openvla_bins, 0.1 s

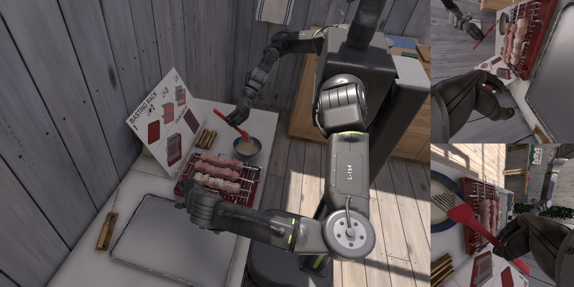R 65 -85 1087, -70 55 46, 9 71 -70, 13, tips 12 24 104, 17 50 105, 3 50 105, -11 49 102, -23 46 92. L -101 163 810, -68 38 63, -30 64 -70, 38, tips 13 -14 105, 20 -65 105, 6 -65 105, -8 -34 55, -18 -33 50. Base. Camera 858, 1 -73 -68

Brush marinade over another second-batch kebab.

129 135 134 128 127 128 1 128 128 128 128 128 128 128 128 128 128 128 128 128 128 128 128 128 128 128 128 128 120 128 128 128 128 128 128 128 128 128 128 128 128 128 128 128 128 128 128
